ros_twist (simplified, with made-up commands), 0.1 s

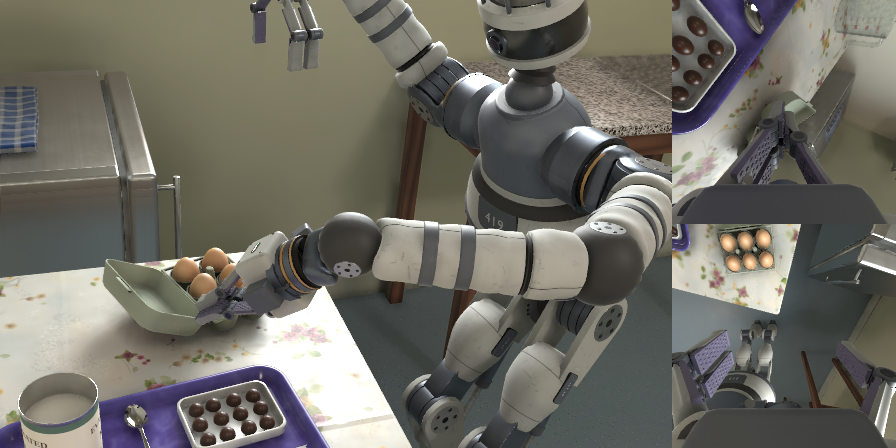R 384 -207 330, 0 0 -100, 0 -100 0, 120. L 620 59 125, 39 -67 -63, 49 -43 76, 0. Camera 964 805 710, -50 -71 -49, -84 54 7

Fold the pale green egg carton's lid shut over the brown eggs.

right_twist: {linear: {x: 0.000, y: 0.000, z: 0.000}, angular: {x: 0.00, y: 0.00, z: 0.00}}
right_gripper: {position: 0.120}
left_twist: {linear: {x: 0.040, y: -0.031, z: -0.094}, angular: {x: 0.31, y: -0.32, z: -0.13}}
left_gripper: {position: 0.000}
